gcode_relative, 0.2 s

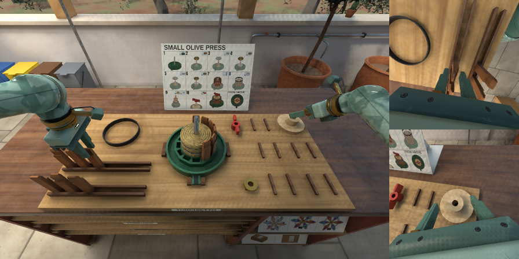R 624 -422 115, 60 25 -77, 38 -92 0, 75. L 431 329 136, 0 0 -100, -100 0 0, 26. Base. Head 0 48. Camera 137 0 554, 67 0 -74, 0 -100 0

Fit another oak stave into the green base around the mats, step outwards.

T2 G91 G1 X0.2 Y-0.1 Z-1.7 A0.0 B0.0 C0.0 S0.0
